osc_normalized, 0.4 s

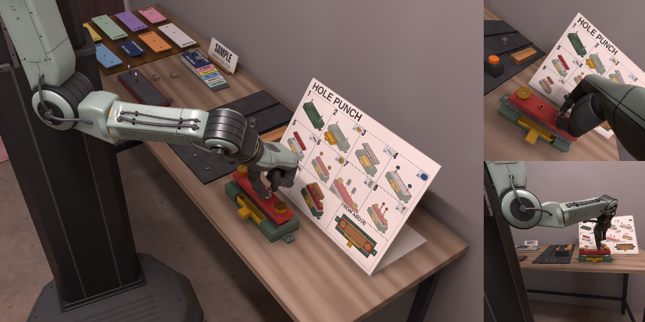R 288 406 85, -1 0 -100, -18 98 0, 4, tips 20 39 148, 22 71 150, 8 54 77, -13 51 69. Base. Camera 1073 6 921, -70 30 -65, 39 92 0

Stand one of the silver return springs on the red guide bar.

[0.001, 0.003, -0.020, 0.000, 0.000, 0.000, 1.00, 0.000, 0.000, 0.000, 0.000, 0.000, 0.000, 0.000, 0.000, 0.000, 0.000, 0.000, 0.000, 0.000, 0.000, 0.000]
